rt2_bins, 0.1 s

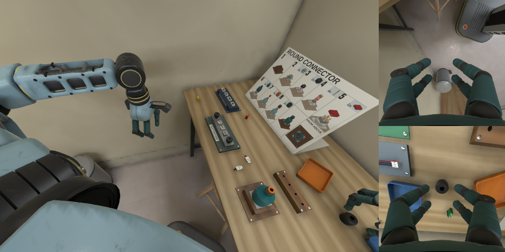R 411 -384 868, 0 0 -100, 69 73 0, 45, tips 19 -30 131, 19 31 131, -19 30 131, -19 -30 131. L 347 312 951, 0 0 -100, -96 -29 0, 40, tips 18 28 131, 19 -28 131, -19 -28 131, -19 28 131. Base. Camera 121 35 1355, 57 29 -77, 45 -89 0

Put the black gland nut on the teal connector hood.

0 128 128 127 128 128 137 173 128 130 128 128 126 128 128 126 128 128 130 128 128 128 128 128 128 128 166 128 128 128 128 128 128 128 128 128 128 128 128 128 128 128
